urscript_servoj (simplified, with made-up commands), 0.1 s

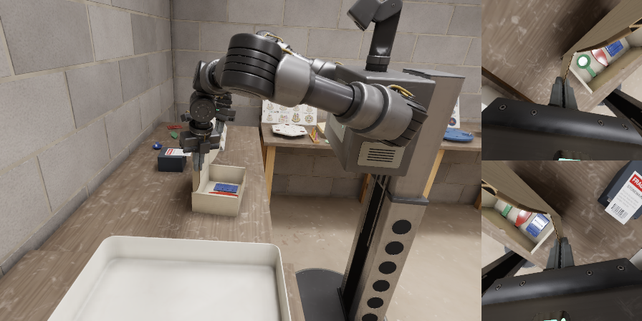R joints 114 25 -118 102 -57 12 -65, 561 -155 198, 13 17 -98, 80 -60 1, 2. L joints 110 25 -112 98 -62 12 -72, 572 148 197, 12 -17 -98, -84 -54 -1, 2. Torso joints 712. Base. Camera 378 933 581, 7 -91 -41, -99 -10 5
right: servoj([1.9832, 0.4332, -2.0575, 1.7870, -0.9933, 0.2066, -1.1302])
right: rq_move(250)
left: servoj([1.9135, 0.4304, -1.9520, 1.7113, -1.0882, 0.2087, -1.2568])
left: rq_move(250)
set_torso([0.712])
set_base([0.000, 0.000, 0.0000])

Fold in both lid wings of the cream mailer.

right: servoj([1.9732, 0.3879, -2.0033, 1.8501, -1.0737, 0.1197, -0.6546])
right: rq_move(255)
left: servoj([1.9123, 0.3944, -1.9171, 1.7959, -1.1398, 0.1107, -0.7697])
left: rq_move(255)
